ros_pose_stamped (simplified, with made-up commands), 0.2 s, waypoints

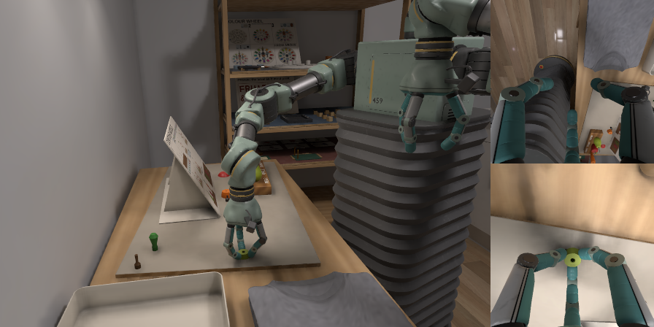R 580 -25 829, 0 0 -100, 69 -73 0, 22, tips 0 -18 145, 17 10 146, -16 9 145. L 347 262 1141, 0 0 -100, 98 17 0, 66, tips 0 41 146, 36 -21 146, -35 -20 146. Base. Camera 948 644 1306, -47 -83 -30, -87 50 -3
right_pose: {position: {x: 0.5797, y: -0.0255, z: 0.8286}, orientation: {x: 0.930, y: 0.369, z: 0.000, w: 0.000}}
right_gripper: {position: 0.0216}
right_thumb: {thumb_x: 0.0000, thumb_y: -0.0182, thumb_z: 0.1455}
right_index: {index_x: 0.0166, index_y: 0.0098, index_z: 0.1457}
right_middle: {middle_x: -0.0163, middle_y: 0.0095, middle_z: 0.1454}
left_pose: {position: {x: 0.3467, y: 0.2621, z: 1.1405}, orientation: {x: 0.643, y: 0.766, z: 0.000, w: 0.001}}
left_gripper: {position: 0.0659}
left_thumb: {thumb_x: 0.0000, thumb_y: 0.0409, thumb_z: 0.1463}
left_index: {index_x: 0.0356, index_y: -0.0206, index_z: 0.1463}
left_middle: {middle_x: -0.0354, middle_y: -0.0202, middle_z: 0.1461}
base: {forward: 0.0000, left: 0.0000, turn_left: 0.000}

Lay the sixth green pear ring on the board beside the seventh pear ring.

right_pose: {position: {x: 0.5793, y: -0.0255, z: 0.8397}, orientation: {x: 0.930, y: 0.368, z: 0.000, w: 0.000}}
right_gripper: {position: 0.0067}
right_thumb: {thumb_x: 0.0000, thumb_y: 0.0014, thumb_z: 0.1348}
right_index: {index_x: -0.0087, index_y: -0.0050, index_z: 0.1285}
right_middle: {middle_x: 0.0087, middle_y: -0.0053, middle_z: 0.1284}
left_thumb: {thumb_x: 0.0000, thumb_y: 0.0410, thumb_z: 0.1463}
left_index: {index_x: 0.0352, index_y: -0.0206, index_z: 0.1464}
left_middle: {middle_x: -0.0353, middle_y: -0.0197, middle_z: 0.1461}
base: {forward: -0.0001, left: 0.0000, turn_left: 0.000}
